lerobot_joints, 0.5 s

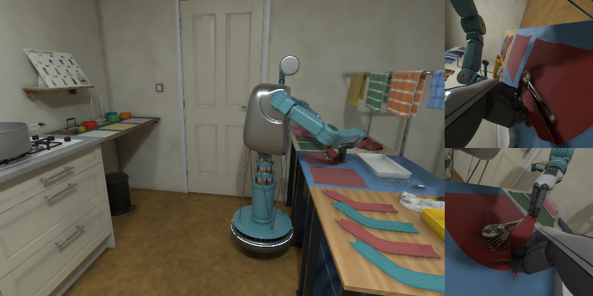R joints 65 27 -72 78 93 -64 -61, 486 -63 796, 1 1 -100, -17 99 0, 0, tips 15 38 126, 21 52 126, 4 51 127. L joints 72 48 -95 126 30 -41 1, 430 74 848, 50 0 -87, -6 100 -3, 0, tips 14 -39 125, 23 -48 125, 5 -50 125. Torso joints 279. Base. Camera 2 -1649 1322, -18 94 -29, 98 18 0
{"right_j1.pos": 64.9, "right_j2.pos": 26.7, "right_j3.pos": -72.0, "right_j4.pos": 77.7, "right_j5.pos": 92.6, "right_j6.pos": -63.8, "right_j7.pos": -61.2, "right_grip.pos": 0, "right_thumb_x.pos": 15.1, "right_thumb_y.pos": 37.8, "right_thumb_z.pos": 125.9, "right_index_x.pos": 21.2, "right_index_y.pos": 51.6, "right_index_z.pos": 125.9, "right_middle_x.pos": 3.9, "right_middle_y.pos": 51.1, "right_middle_z.pos": 126.8, "left_j1.pos": 72.2, "left_j2.pos": 47.7, "left_j3.pos": -94.7, "left_j4.pos": 126.0, "left_j5.pos": 30.3, "left_j6.pos": -41.4, "left_j7.pos": 1.2, "left_grip.pos": 0, "left_thumb_x.pos": 14.5, "left_thumb_y.pos": -39.2, "left_thumb_z.pos": 124.9, "left_index_x.pos": 23.3, "left_index_y.pos": -48.3, "left_index_z.pos": 125.1, "left_middle_x.pos": 4.7, "left_middle_y.pos": -49.5, "left_middle_z.pos": 125.2, "t1.pos": 279.2, "forward.pos": 0.0, "left.pos": 0.0, "turn_left.pos": 0.0}

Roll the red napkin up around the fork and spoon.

{"right_j1.pos": 64.7, "right_j2.pos": 26.9, "right_j3.pos": -72.1, "right_j4.pos": 78.1, "right_j5.pos": 92.3, "right_j6.pos": -63.6, "right_j7.pos": -61.1, "right_grip.pos": 0, "right_thumb_x.pos": 17.1, "right_thumb_y.pos": 60.8, "right_thumb_z.pos": 116.9, "right_index_x.pos": 19.2, "right_index_y.pos": 34.6, "right_index_z.pos": 119.0, "right_middle_x.pos": 4.9, "right_middle_y.pos": 43.1, "right_middle_z.pos": 121.8, "left_j1.pos": 72.3, "left_j2.pos": 47.8, "left_j3.pos": -94.7, "left_j4.pos": 126.0, "left_j5.pos": 30.3, "left_j6.pos": -41.5, "left_j7.pos": 1.2, "left_grip.pos": 0, "left_thumb_x.pos": 17.0, "left_thumb_y.pos": -60.6, "left_thumb_z.pos": 116.6, "left_index_x.pos": 19.2, "left_index_y.pos": -35.3, "left_index_z.pos": 119.7, "left_middle_x.pos": 4.9, "left_middle_y.pos": -43.3, "left_middle_z.pos": 122.0, "t1.pos": 279.0, "forward.pos": 0.0, "left.pos": 0.0, "turn_left.pos": 0.0}
